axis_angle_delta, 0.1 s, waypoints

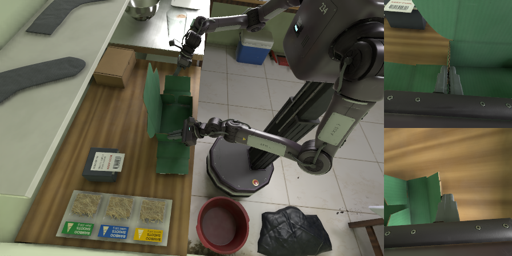R 555 -197 71, 38 26 -89, 0 -96 -29, 0. L 554 181 64, 85 -5 -52, -5 -100 0, 3. Base. Camera 527 607 824, -8 -53 -85, -100 -1 10

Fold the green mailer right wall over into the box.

right position: 0.0 4.1 3.0; rotation: 1.00 0.01 0.00 7.5
left position: 0.0 0.1 -0.4; rotation: 0.25 0.89 -0.38 0.6; gripper: 0.5
base: 0.0 0.0 0.0
